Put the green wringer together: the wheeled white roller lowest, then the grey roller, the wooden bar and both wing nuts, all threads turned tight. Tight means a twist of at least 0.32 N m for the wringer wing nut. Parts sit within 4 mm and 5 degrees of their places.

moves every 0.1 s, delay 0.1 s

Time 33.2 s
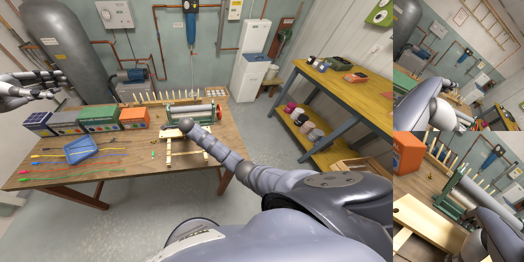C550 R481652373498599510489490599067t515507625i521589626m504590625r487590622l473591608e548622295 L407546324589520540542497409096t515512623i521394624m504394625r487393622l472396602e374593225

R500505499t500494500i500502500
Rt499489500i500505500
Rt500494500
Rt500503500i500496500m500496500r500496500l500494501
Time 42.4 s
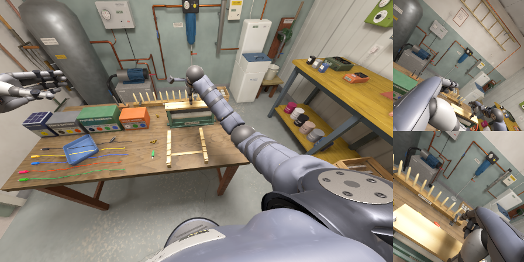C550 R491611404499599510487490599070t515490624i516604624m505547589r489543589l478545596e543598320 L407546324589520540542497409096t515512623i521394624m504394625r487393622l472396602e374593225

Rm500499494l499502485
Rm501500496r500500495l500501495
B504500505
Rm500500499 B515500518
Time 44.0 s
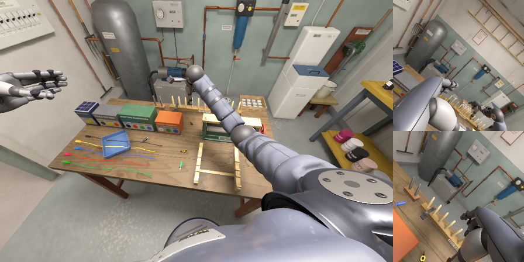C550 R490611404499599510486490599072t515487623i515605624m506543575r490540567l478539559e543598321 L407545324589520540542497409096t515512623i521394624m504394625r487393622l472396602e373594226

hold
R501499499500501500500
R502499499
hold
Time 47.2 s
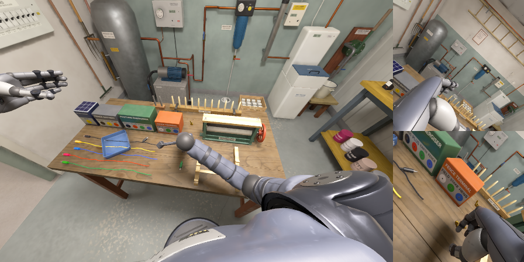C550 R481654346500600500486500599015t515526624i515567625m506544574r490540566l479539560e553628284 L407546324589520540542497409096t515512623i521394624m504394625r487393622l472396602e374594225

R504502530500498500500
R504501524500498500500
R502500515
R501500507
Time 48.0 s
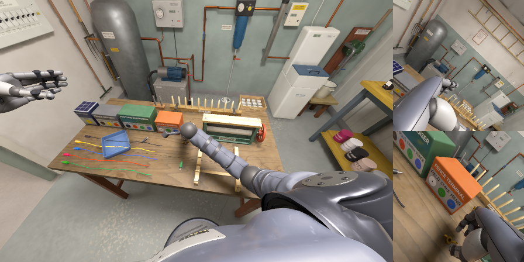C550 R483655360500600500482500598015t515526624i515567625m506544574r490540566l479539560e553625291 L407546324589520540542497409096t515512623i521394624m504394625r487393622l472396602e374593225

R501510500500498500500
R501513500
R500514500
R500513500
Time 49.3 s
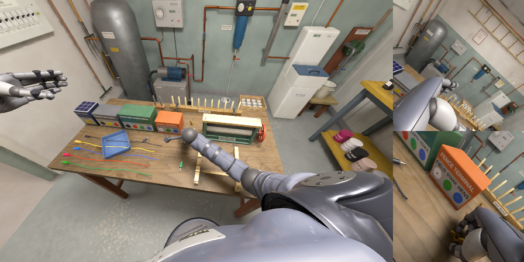C550 R483663359500600500481500598011t515529624i515565625m506543574r490540566l479539560e553626289 L407546324589520540542497409096t515512623i521394624m504394625r487393622l472396602e374593225

Rt500504500i500496500
Rt500504500i500496500
Rt500504500i500496500
Rt500501500i500499500
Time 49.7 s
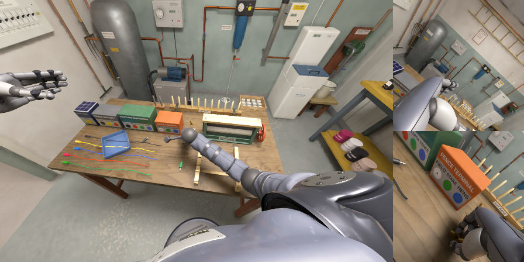C550 R483663360500600500481500598006t515532625i515562626m506543574r490540566l479539560e553626289 L407546324589520540542497409096t515512623i521394624m504394625r487393622l472396602e374593225

Rt501504498i501495498m500500499r500500498l500500499
Rt500506498i501493498m500500497r500500497l500500497
Rt500507498i501493498l501500497
Rm500500497r500500497
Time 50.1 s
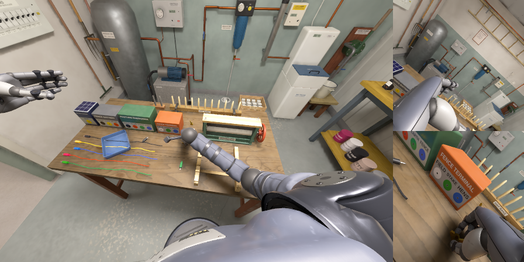C550 R483663359500600500481500598005t515532624i516561625m506544572r490540564l479539557e553626289 L407546324589520540542497409096t515512623i521394624m504394625r487393622l472396602e374593225

Rm500500497r500500497l501501498
Rt501506499i501495499m500500497l500500498
R500499500t500504499i500497499m500500497r500500497l500500498
R500496500r500501498l500501499
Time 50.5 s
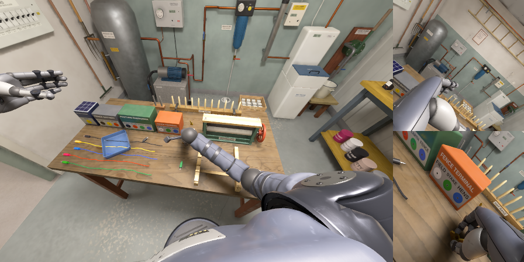C550 R483663359500600500481500598005t515533624i516561625m506544568r490540561l479539555e553626289 L407546324589520540542497409096t515512623i521394624m504394625r487393622l472396602e374593225

R500491501500499500500
R502483501500497500500r499501500
R504477501500494500500
R507474501500489500500e516492513
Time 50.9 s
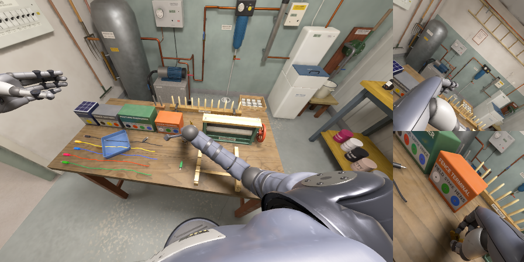C550 R484657360500600500476500597005t515533624i515562625m506544567r490541560l479541554e555625290 L407546324589520540542497409096t515512623i521394624m504394625r487393622l472396602e374593225

R509473502500484500500
R511473502500481500500
R511473502500481500500
R510473502500482500500
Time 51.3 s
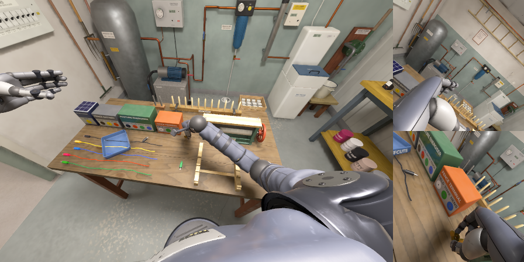C550 R488647360500600500455500589005t515533624i515562625m506544567r490541560l479541554e562621295 L407546324589520540542497409096t515512623i521394624m504394625r487393622l472396602e374593225

R510473502499482500500
R511473502499481500500
R511473502500481500500
R511473502500482501500
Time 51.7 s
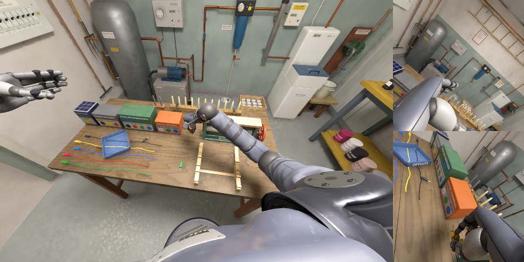C550 R493633361500600500430500571005t515533624i515562625m506544567r490541560l479541554e572613303 L407546324589520540542497409096t515512623i521394624m504394625r487393622l472396602e374593225

R510473502500482500500
R510473503499482500500
R511474503499482500500
R512476503500482500500
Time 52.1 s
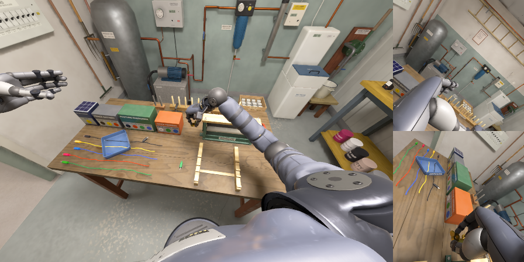C550 R497622362500600500413500550005t515533624i515562625m506544567r490541560l479541554e576606308 L407546324589520540542497409096t515512623i521394624m504394625r487393622l472396602e374593225

R512478504500481500500
R514484506499481500500
R516490509499482500500
R518497512500482500500
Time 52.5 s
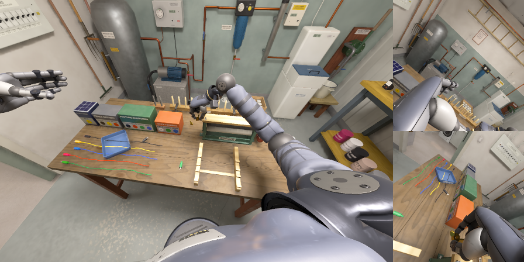C550 R503615365500600500403500524005t515533624i515562625m506544567r490541560l479541554e578600313 L407546324589520540542497409096t515512623i521394624m504394625r487393622l472396602e374593225

R519503513500482500500
R518506512500484500500
R515506511500487500500
R510504508500491500500
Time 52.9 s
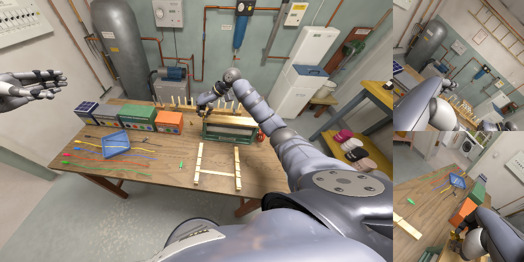C550 R511617370500600500400500501005t515533624i515562625m506544567r490541560l479541554e579596315 L407546324589520540542497409096t515512623i521394624m504394625r487393622l472396602e374593225

R506502505500495500500
R503501502
hold
hold
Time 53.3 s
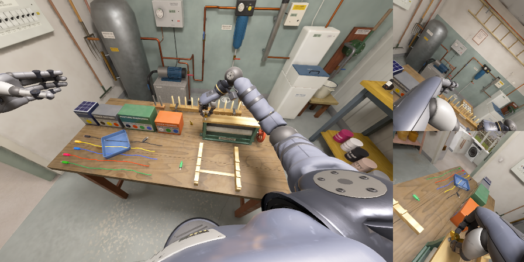C550 R512617371500600500400500496005t515533624i515562625m506544567r490541560l479541554e578596316 L407546324589520540542497409096t515512623i521394624m504394625r487393622l472396602e374593225

R500501500
R500502499
R500503499
R500503499
R501504500
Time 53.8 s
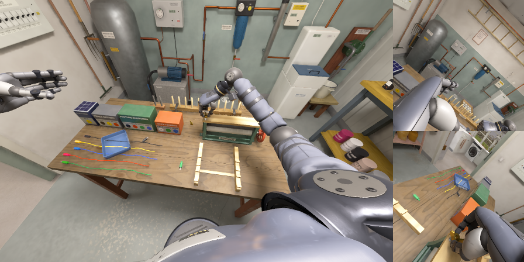C550 R512618371500600500400500496005t515533624i515562625m506544567r490541560l479541554e579596315 L407546324589520540542497409096t515512623i521394624m504394625r487393622l472396602e374593225

R500504500500499501500
R500504500
R500504499500500500500
R500504499
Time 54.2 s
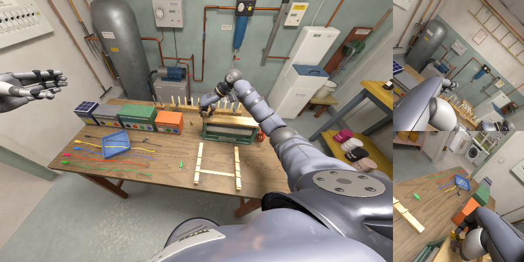C550 R512620371499600500400499495005t515533624i515562625m506544567r490541560l479541554e579597315 L407546324589520540542497409096t515512623i521394624m504394625r487393622l472396602e374593225

R500504500
R500504500
R500503500
hold
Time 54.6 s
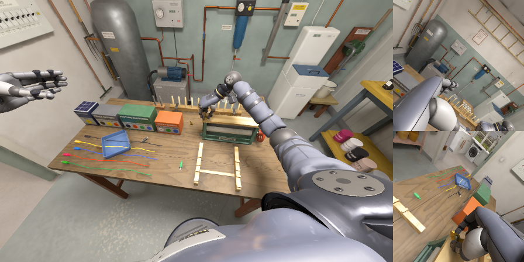C550 R512622371499600500400499496005t515533624i515562625m506544567r490541560l479541554e579597314 L407546324589520540542497409096t515512623i521394624m504394625r487393622l472396602e374593225

hold
R500502500500520500500t501504499i501495499
R500502500500540500500t501505499
R501501499500548500500t501506499i501494499m500500499r500500499
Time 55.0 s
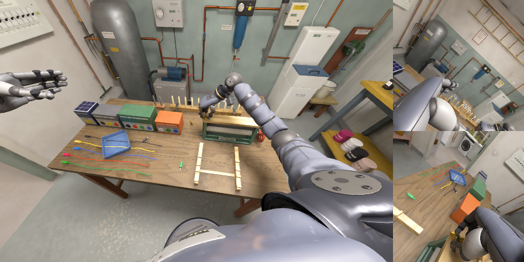C550 R512622371500600500403500524005t515533624i516561625m506544567r490541560l479541554e583600310 L407546324589520540542497409096t515512623i521394624m504394625r487393622l472396602e374593225

R501501499500548500500t502507498m500501498r500501498l500500499
R500501500500548500500t503506499e499515487
R500501501500548500500t503505499i500493498l500501498
R500501501500549500500m500500499
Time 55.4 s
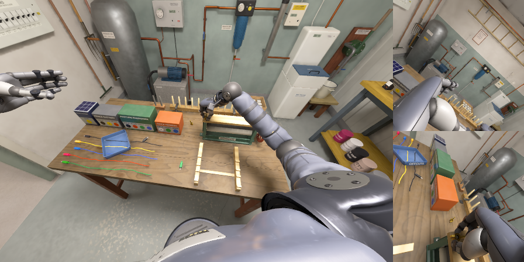C550 R512622371499600500434500576004t514534624i516561626m506545566r490542558l478541553e585604306 L407546324589520540542497409096t515512623i521394624m504394625r487393622l472396602e374593225

R500501500500549499500r500500499
R500501500499549499500
R500501500500545500500t502504499i500495499
R500501500500528500500t501501500i500498500
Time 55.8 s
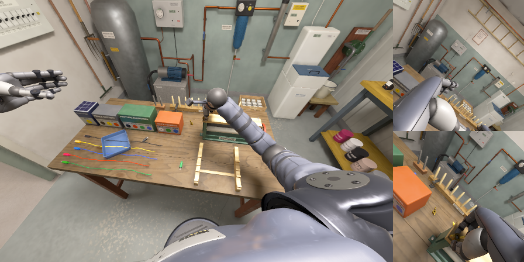C550 R512622371499600500508500600004t514533624i515561625m506545565r490542557l478542552e570611306 L407546324589520540542497409096t515512623i521394624m504394625r487393622l472396602e374593225

R501501499500510499500t500499500i500501500r500500501
Rt500498500i500502500
Rt501496500i500503500
R500500500500500500500t500495500i500504500
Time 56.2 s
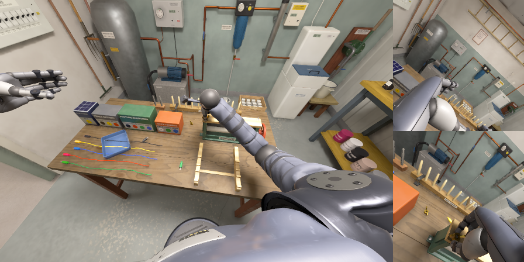C550 R512622371500600500517500599008t514531624i515564626m506545565r490542558l478542552e567611306 L407546324589520540542497409096t515512623i521394624m504394625r487393622l472396602e374593225

Rt501489500i500510499m500499503r500499503l500500502
Rm500498504r500498504l500498505
Rm500500506r500498504l500499504
Rm500500506r500499503l500500503
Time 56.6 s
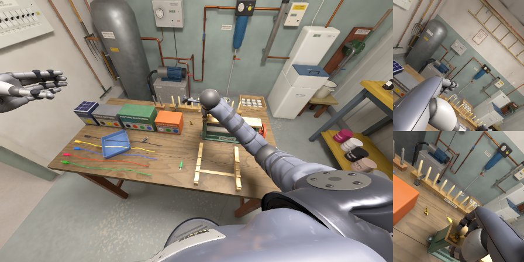C550 R512622371500600500517500599022t515521624i515573625m506543569r490540562l478540556e567612306 L407546324589520540542497409096t515512623i521394624m504394625r487393622l472396602e374593225

Rr500500502l500500502
Rm500500503r500500502
Rr500500502
Rl501500501
hold
R501499499l501499501
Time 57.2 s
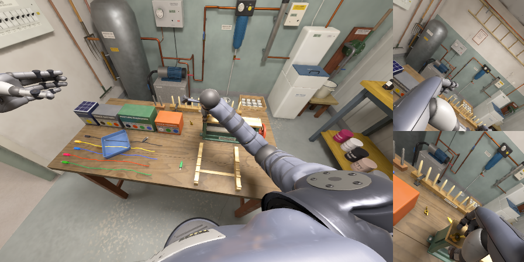C550 R512622371500600500517500599023t515520624i515574625m506543574r490540566l479540559e567612306 L407546324589520540542497409096t515512623i521394624m504394625r487393622l472396602e374593225

R505497496
R509495492
R511495486500497499500
R511498481499493499500
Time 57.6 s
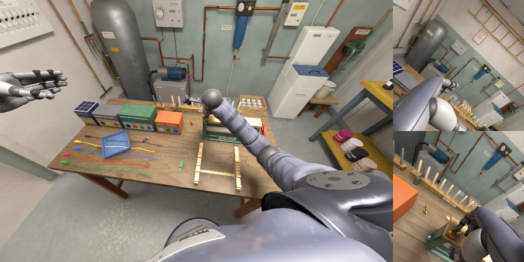C550 R515620368500600501515499599024t515520624i515574625m506543574r490540566l479539559e570612305 L407546324589520540542497409096t515512623i521394624m504394625r487393622l472396602e374593225

R505500478499492500500
R497501478500492500500i499497500
R488500484500492500500i499495500
R482500491500492500500i500493500
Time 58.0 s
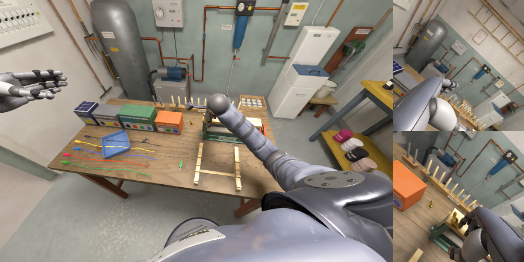C550 R514620360500600500503500600026t515520624i514578625m506544574r490540566l479539559e574613301 L407546324589520540542497409096t515512623i521394624m504394625r487393622l472396602e374593225

R481500502500492500500i501492500
R482500512499491500500
R490500520499491500500i501497500
R500501523500492501500i501501500
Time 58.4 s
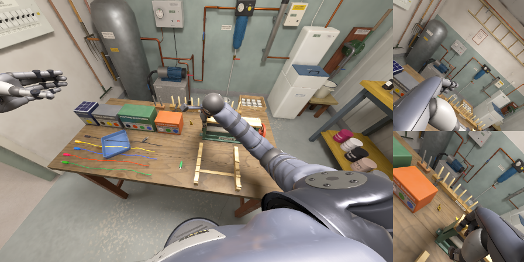C550 R508620364501600500491500600021t515520624i515568625m507543574r490540566l479539559e571612305 L407546324589520540542497409096t515512623i521394624m504394625r487393622l472396602e374593225

R511501521500492501500i500503501
R519501515500492500500i500505501
R523501505500492500500i499506501
R524500496501492500500i499507500
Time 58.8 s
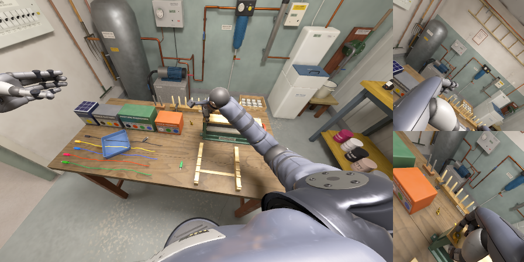C550 R513621369500600500480500598021t515520624i516569625m507543574r490540566l479539559e575610305 L407546324589520540542497409096t515512623i521394624m504394625r487393622l472396602e374593225

R520501487500492500500i499505500
R514500481500492500500i499502500
R504500479500493500500i499498500
R494501480500492500500i499495499
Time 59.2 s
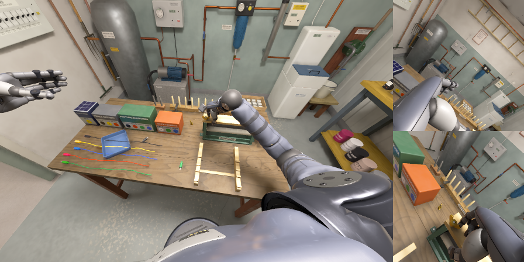C550 R519621363500600500467499594027t515520624i514581626m506544574r490540566l479539559e586609299 L407546324589520540542497409096t515512623i521394624m504394625r487393622l472396602e374593225

R486501487499492500500i500492499
R481500495499492500500i502491499
R480500505500491500500i502492500
R482501513500491500500i502493500
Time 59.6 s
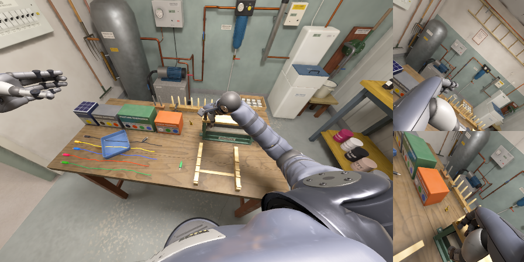C550 R513621362500600500457500590022t515520624i514571625m507543574r490540566l479539559e583609301 L407546324589520540542497409096t515512623i521394624m504394625r487393622l472396602e373593225

R491501520500491500500
R502501523500491500500i500502500
R514501519500492500500i500505501
R521501512500492500500i499506501
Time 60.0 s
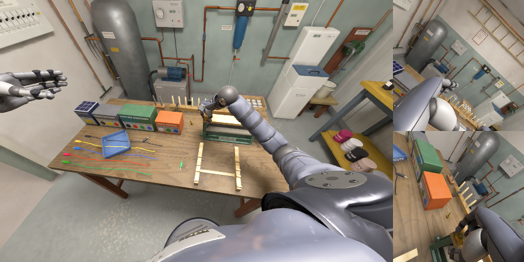C550 R513621370500600500445500584020t515520624i516567625m507544574r490540566l479539559e583606304 L407546324589520540542497409096t515512623i521394624m504394625r487393622l472396602e374593225

R524500502500492500500i499507501
R524500493500493500500i498505500
R518500485500493500500
R510501480500492500500i499498500
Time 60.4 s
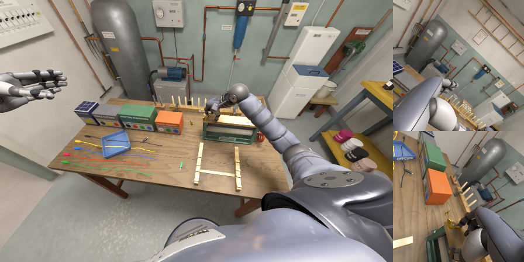C550 R521621367500600500436500577026t515520624i515579626m506544574r490540566l479539559e592604300 L407546324589520540542497409096t515512623i521394624m504394625r487393622l472396602e374593225

R500501480500492500500i500495500
R490501483499492499500i501492500
R482501491499491499500i502491499
R478501499499491500500i502491499
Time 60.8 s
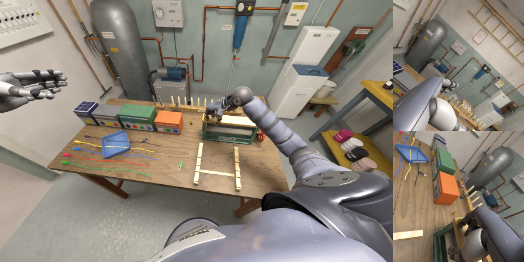C550 R518621362500600501427500569024t515520624i514575625m507543574r490540566l479539559e592604300 L407546324589520540542497409096t515512623i521394624m504394625r487393622l472396602e373593225

R480501508499491500500i502494499
R486501517500491500500
R496501522500492500500i500503501
R506501522500492500500i500505502
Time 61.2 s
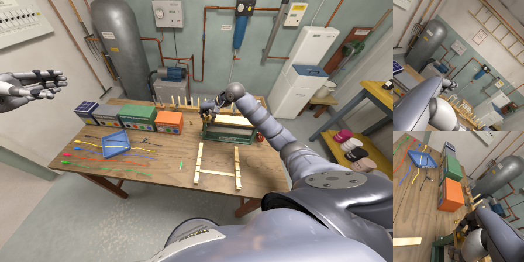C550 R513621367500600500420500560020t515520624i516567624m507543574r490540566l479539559e587604304 L407546324589520540542497409096t515512623i521394624m504394625r487393622l472396602e374593225

R516500517500492500500i499506501
R523500510500492500500i499506501
R525500500501492500500i498505500
R522501491500493500500
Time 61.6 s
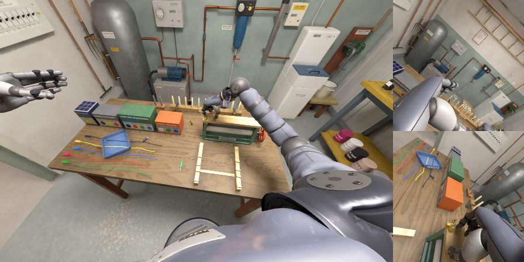C550 R519621373500600500413500549024t515520624i516576626m506544574r490540566l479539559e588601307 L407546324589520540542497409096t515512623i521394624m504394625r487393622l472396602e374593225

R515501484500493500500i499498500
R505500480500492499500i500494500
R495500481500492499500i501492500
R485501485499491500500i502491499
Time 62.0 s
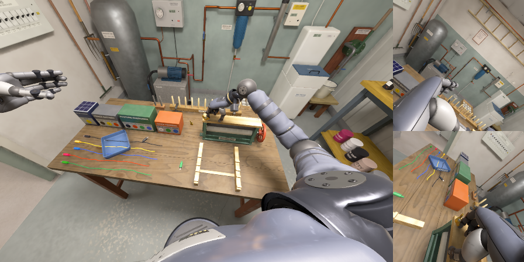C550 R522621366500600501408500538026t515520624i513578626m506543574r490540566l479539559e594600302 L407546324589520540542497409096t515512623i521394624m504394625r487393622l472396602e374593225

R479501493499491500500i502491499
R477501502499491500500
R482501513500491499500
R488501520500492499500i500504501
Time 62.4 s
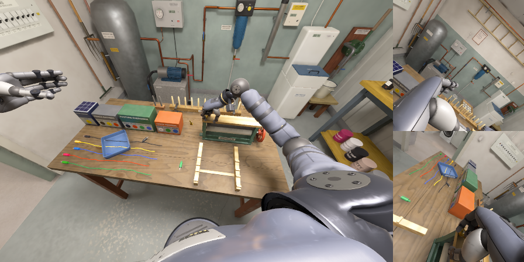C550 R515621366500600500404500528020t515520624i516566624m507543574r490540566l479539559e589600306 L407546324589520540542497409096t515512623i521394624m504394625r487393622l472396602e374593225

R496501519500494500500i500506501
R502500514500496500500i499507501
R504500508500498500500i499507501
Ri499505500
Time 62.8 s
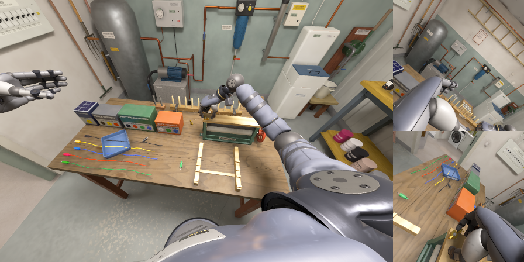C550 R514621373500600500402500519023t515520624i516573626m506544574r490540566l479539559e582598312 L407546324589520540542497409096t515512623i521394624m504394625r487393622l472396602e374593225

Ri499503500
R500500500500500500500
Rt500504500
R499500499t500505500i500499500
R497501497i500495499m500500499r500501499l500500499
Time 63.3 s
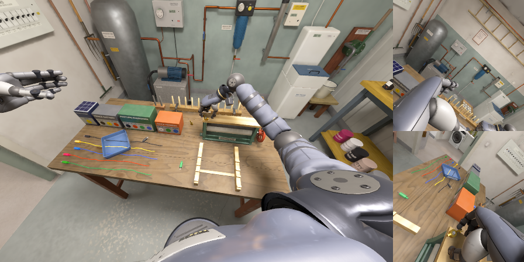C550 R514621373500600500402500519022t515522624i515575626m506544574r490540566l479539559e582598312 L407546324589520540542497409096t515512623i521394624m504394625r487393622l472396602e374593225

R496501496500501500500t500505499i500491499m500500497r500500497l500500497
R496501496t500505499r500500497
R497500497t500501501i500499501m500500501r500500502l500500502
Rt500501501i500498501
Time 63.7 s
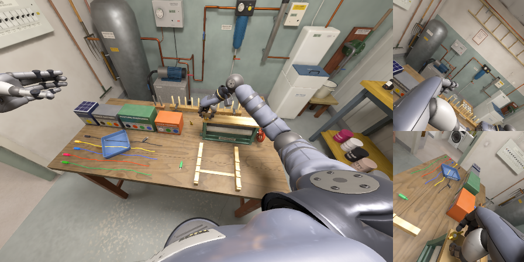C550 R512622372500600500402500520012t515528623i515567625m507543571r490540563l479539557e582599311 L407546324589520540542497409096t515512623i521394624m504394625r487393622l472396602e374593225

R499500499t500502501i500497501
R499500500500501500500t500501500i500497500
Rt500506499i500494499r500500499l500500499
R500500499t500501500i500498500r500500499l501500500
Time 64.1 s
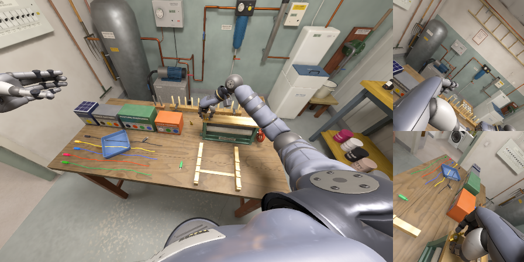C550 R512622371500600500402500520011t515529625i515566626m507543574r490540566l479539560e582599311 L407546324589520540542497409096t515512623i521394624m504394625r487393622l472396602e374593225

R500500499t500504499i500495499l500500499
R500500500500503500500t500499500i499500500l500500501
R500500500500514500500i500501500
R500499500500526500500i500501500r500500501
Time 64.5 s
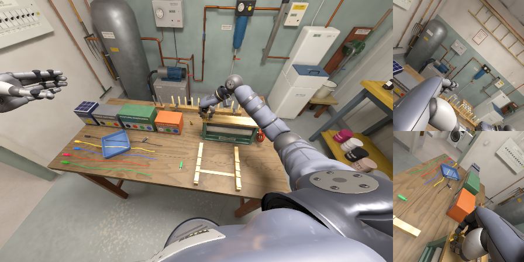C550 R512622371500600500402500522007t515531624i515562625m507543574r490540566l479539559e582599311 L407546324589520540542497409096t515512623i521394624m504394625r487393622l472396602e374593225

R500499500500531500500
R500499500500532500500
R500500500500533500500t501501500l500500499
R500500500501533500500
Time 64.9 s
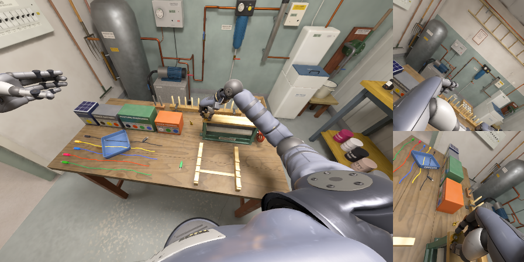C550 R512622372500600499424500565009t514530624i515564625m507544574r490540566l478539560e585603306 L407546324589520540542497409096t515512623i521394624m504394625r487393622l472396602e374593225

R500500500501533500500
R500500499500533500500i500499500
R500500500500533500500t502501500
R500500500500533500500t502501500i499499500
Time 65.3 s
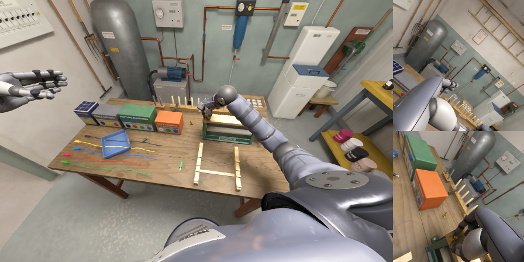C550 R512622371500600500463500593009t514530624i516564626m507544574r490540566l478539559e579608305 L407546324589520540542497409096t515512623i521394624m504394625r487393622l472396602e374593225

R500499500500533500500
R500500500500533499500t502502500
R500500500500532499500
R500500500500531500500i500498499
